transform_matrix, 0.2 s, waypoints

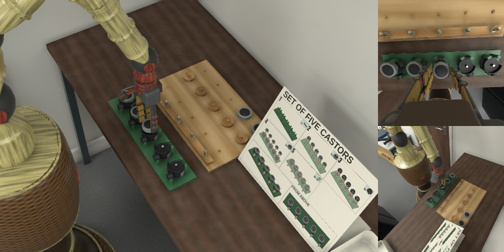R 455 112 91, 0 0 -100, 31 -95 0, 48. Base. Camera 314 -1071 1491, 14 62 -77, 97 -23 -1
matrix: 0.952 0.307 -0.004 0.455 0.307 -0.952 0.002 0.112 -0.003 -0.003 -1.000 0.091; gripper: 0.048
base: 0.000 0.000 0.000

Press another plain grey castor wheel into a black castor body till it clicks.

matrix: 0.952 0.308 -0.005 0.456 0.308 -0.952 0.002 0.111 -0.004 -0.003 -1.000 0.087; gripper: 0.039
